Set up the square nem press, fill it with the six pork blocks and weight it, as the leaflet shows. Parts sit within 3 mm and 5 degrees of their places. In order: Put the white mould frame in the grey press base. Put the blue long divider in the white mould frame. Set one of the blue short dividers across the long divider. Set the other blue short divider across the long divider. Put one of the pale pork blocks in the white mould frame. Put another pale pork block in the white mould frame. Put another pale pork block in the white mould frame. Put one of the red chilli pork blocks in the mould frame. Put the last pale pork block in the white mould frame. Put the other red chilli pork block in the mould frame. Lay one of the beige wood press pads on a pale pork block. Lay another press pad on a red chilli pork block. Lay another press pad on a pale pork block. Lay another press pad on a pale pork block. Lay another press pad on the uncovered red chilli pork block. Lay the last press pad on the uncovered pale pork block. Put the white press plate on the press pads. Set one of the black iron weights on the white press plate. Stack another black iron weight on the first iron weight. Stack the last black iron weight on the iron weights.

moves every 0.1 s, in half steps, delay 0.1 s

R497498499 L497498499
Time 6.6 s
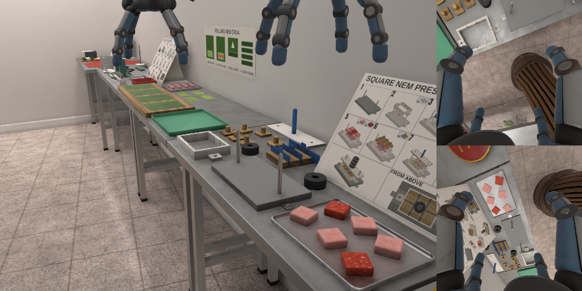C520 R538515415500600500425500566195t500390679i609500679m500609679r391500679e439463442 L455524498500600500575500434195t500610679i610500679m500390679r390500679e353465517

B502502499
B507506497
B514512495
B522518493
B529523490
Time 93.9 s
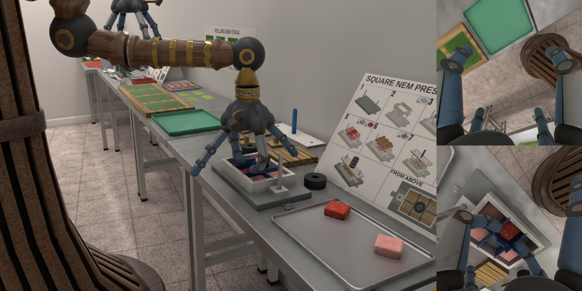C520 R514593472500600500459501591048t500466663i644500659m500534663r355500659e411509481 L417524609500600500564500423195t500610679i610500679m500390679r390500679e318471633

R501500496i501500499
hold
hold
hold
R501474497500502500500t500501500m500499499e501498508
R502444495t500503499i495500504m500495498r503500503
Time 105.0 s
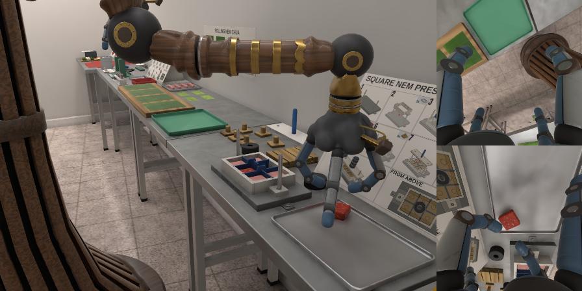C520 R560591431503600510407499537046t500467663i644500660m500533663r354500658e455509445 L418524609500600500564500423195t500610679i610500679m500390679r390500679e318471633

R501526497
hold
hold
hold
hold
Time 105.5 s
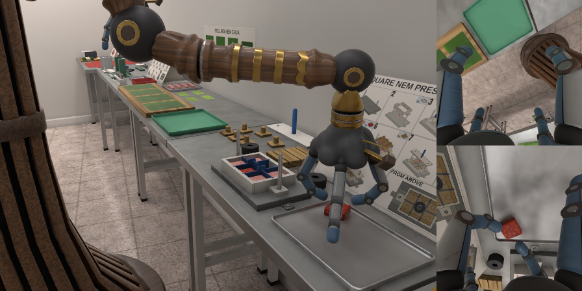C520 R561596430504599510407500536046t500467663i644500660m500533663r354500658e457508443 L418524609500600500564500423195t500610679i610500679m500390679r390500679e318471633

hold
hold
R498498501
hold
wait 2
R497512499
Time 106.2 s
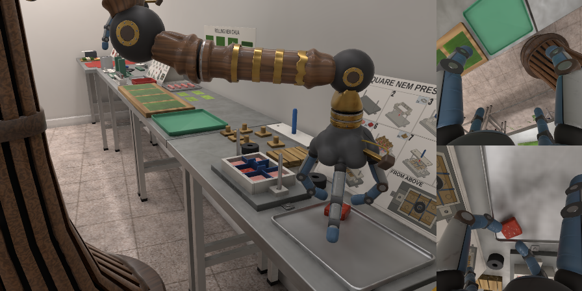C520 R561596431504599510407500536046t500467663i644500660m500533663r354500658e457509444 L418524609500600500564500423195t500610679i610500679m500390679r390500679e318471633

R497522499t500502500i502500498m500497500
R498518501t500507500m500495500
R500508500t500510500
Rt500503500m500499500
Rt500500499i502500498m500495497r501500501
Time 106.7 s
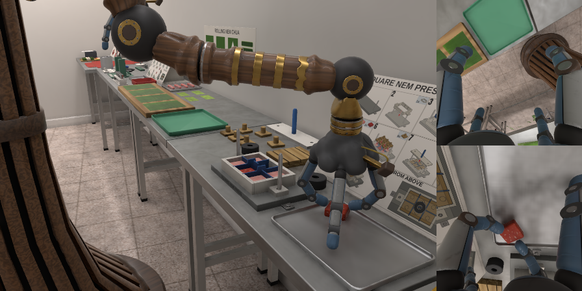C520 R561600430504599510407501536039t500473663i643500660m500532665r354500658e458508443 L418524609500600500564500423195t500610679i610500679m500390679r390500679e318471633

Rt500500498i498500502m500493495r505500504
Ri494500505r509500507
Rt500503499i493500505m500493496r508500507
Ri494500505m500493497r508500506
R498496501i496500503r508500506
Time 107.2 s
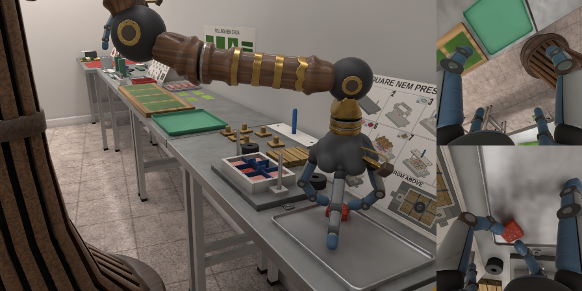C520 R561600431504599510407500536034t500474661i635500667m500528661r362500664e458508443 L418524609500600500564500423195t500610679i610500679m500390679r390500679e318471633

R496476501r507500505
R493454505500502500500t500501500m500498499r507500504
R481434519500508500500i500500499r505500503
R469422539500516500500t500500502i514500488m500501503r484500488
R459418553501518502500t500498501m500503502
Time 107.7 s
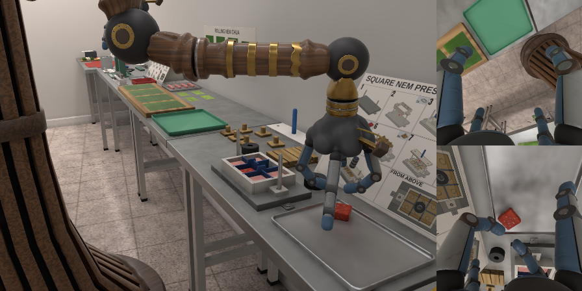C520 R558589434505599509409501540028t500475661i630500670m500523660r372500671e454510446 L418524609500600500564500423195t500610679i610500679m500390679r390500679e318471633

R464434547501514502500t500499502m500503503
R481468524501508502500t500500501m500500501
Rt500503499i505500496m500496498r501500501
Rt500501500m500499500r501500501
R502504495500498500500i505500495m500499500r500500499
